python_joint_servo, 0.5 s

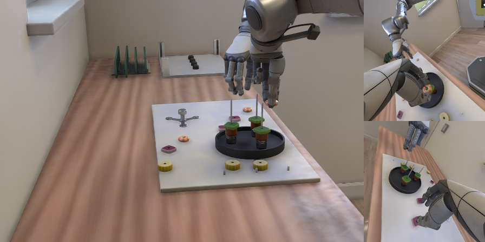R joints 90 85 -90 132 84 -40 23, 562 -226 111, 0 0 -100, 68 74 0, 36, tips 14 25 134, 26 77 135, 7 77 135, -11 43 71. L joints 98 57 -79 111 126 -54 -34, 551 39 156, 0 0 -100, 18 98 0, 20, tips 15 -31 134, 26 -67 135, 6 -68 135, -11 -44 63. Torso joints 624. Base. Camera 824 1085 473, -7 -94 -32, -100 8 -3
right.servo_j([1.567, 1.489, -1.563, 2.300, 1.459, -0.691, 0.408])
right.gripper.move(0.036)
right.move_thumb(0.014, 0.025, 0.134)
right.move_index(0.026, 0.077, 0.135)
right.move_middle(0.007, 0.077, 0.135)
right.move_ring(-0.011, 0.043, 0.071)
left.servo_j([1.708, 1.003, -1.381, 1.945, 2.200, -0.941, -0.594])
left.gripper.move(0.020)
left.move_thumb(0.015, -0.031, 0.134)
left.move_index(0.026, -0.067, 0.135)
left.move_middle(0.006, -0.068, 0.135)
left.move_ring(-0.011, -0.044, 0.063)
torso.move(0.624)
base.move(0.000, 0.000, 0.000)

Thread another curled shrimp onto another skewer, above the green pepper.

right.servo_j([1.441, 1.677, -1.608, 2.337, 1.453, -0.591, 0.244])
right.move_ring(-0.011, 0.044, 0.072)
left.servo_j([1.855, 0.989, -1.560, 2.047, 1.940, -0.698, -0.047])
left.gripper.move(0.005)
left.move_thumb(0.016, -0.043, 0.130)
left.move_index(0.025, -0.061, 0.133)
left.move_middle(0.006, -0.062, 0.133)
left.move_ring(-0.011, -0.047, 0.060)
